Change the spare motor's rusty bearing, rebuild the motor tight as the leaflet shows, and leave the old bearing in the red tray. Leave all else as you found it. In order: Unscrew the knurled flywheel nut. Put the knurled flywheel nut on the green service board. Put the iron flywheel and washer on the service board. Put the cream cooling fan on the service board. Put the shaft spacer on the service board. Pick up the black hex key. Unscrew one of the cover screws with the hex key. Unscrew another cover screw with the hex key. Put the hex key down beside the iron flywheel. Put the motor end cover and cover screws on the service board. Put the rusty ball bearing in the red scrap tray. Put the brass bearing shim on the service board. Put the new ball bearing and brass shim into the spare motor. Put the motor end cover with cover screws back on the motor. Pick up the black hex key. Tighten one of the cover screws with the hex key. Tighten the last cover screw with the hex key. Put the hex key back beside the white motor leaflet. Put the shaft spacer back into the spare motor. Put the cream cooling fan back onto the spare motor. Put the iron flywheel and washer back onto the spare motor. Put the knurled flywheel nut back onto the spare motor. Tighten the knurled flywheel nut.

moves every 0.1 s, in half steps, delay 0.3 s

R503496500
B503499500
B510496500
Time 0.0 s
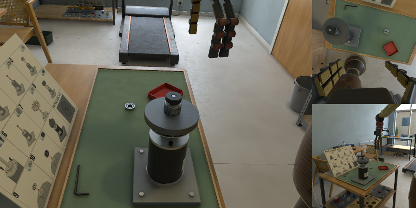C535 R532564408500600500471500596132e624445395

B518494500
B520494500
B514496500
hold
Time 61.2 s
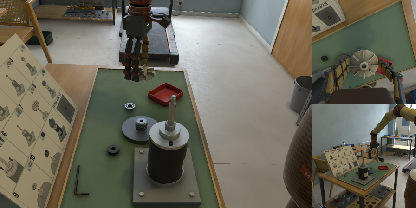C535 R490606449501600499533501594097e576480417

R478554590503514503500
R481548575503512503500
R488546547
R495544522
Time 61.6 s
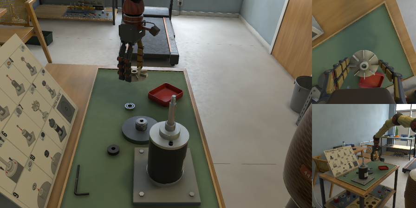C535 R485618468501600499541501591097e569497430

R501544506
R501542498502500501500
R503534497
R503522497
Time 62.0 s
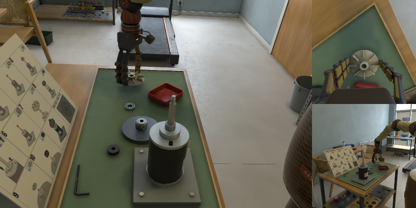C535 R482629480500600499546500589097e565510437

R501506498
hold
hold
hold
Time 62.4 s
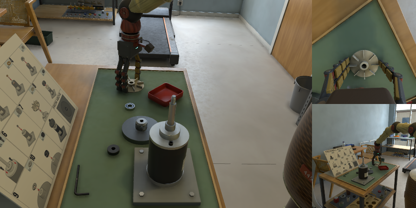C535 R482637480500600500546500589097e564515438

R501496498500500500517
hold
hold
R504496498
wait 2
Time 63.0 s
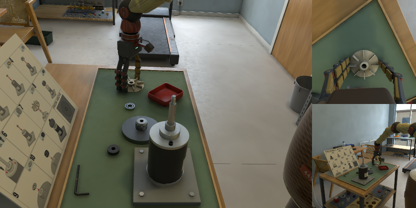C535 R482637480500600500546500589098e563515438

hold
hold
hold
hold
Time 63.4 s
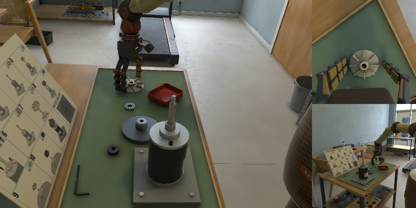C535 R482637480500600500546500589114e564515438

R503494497
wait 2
R503496497
hold
R503492497
R504468498
R505440497500500500460
R506418487500498500460
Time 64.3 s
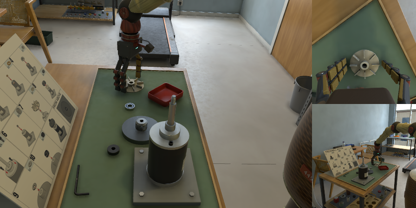C535 R482637480500600500546500589114e564515437

R511416470500496500460
R518422440500492500500
R526428413500486500500
R532432397500482497460
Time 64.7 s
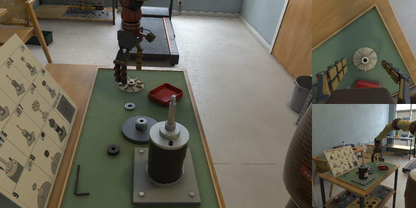C535 R482627479500600500546500589114e566507436

R531432394500482497460
R531434394498482499460
R530434396498482499460
R530434396498484499461
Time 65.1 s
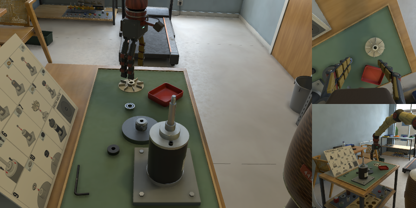C535 R488610460499600501536500593088e572490426

R531432394498484499500
R531432394498482499500
R531432394497482497500
R531434394498482496500
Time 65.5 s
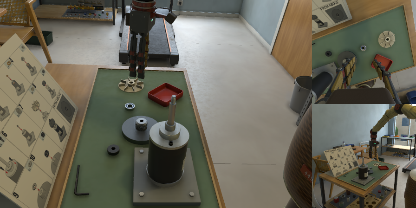C535 R494597438499600501524499597058e581474413

R531434394500482497500
R531434394498482499500
R531434394498482499500
R531442391498482499500
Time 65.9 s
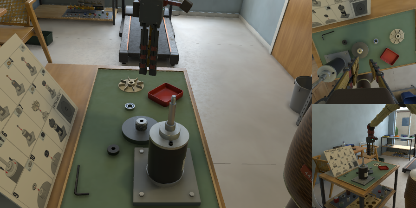C535 R500583416500600501511499599036e590463401

R532454387498482499500
R532472384498484499500
R532486387498484499500
R526494410498486499500
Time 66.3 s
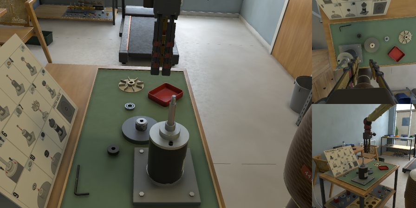C535 R507571393499600501498499600036e601455391

R519496438498490499500
R510498469
hold
hold
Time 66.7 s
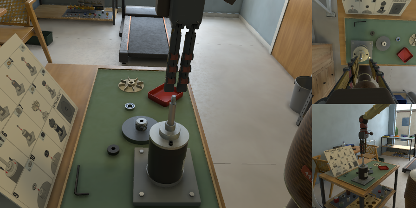C535 R512568374499600501488499599036e607452384

hold
hold
hold
hold
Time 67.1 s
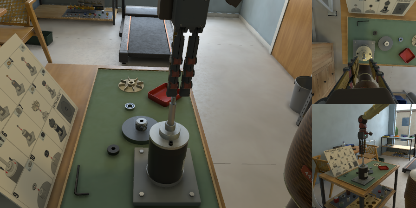C535 R513569370500600501486499599036e607452382

hold
hold
R502498504
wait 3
R502520501
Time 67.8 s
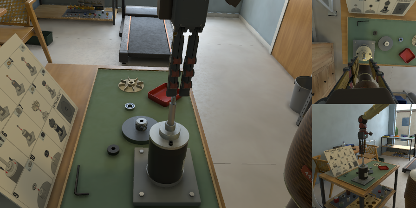C535 R513569370500600500486500599036e607452382

R502544501
R502562501
R502564501
R504564501
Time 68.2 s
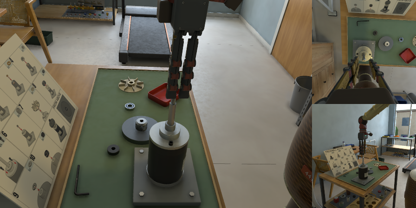C535 R514572370500600500486500599036e606452382

R504562501
R502554501
R502544501
R502524501
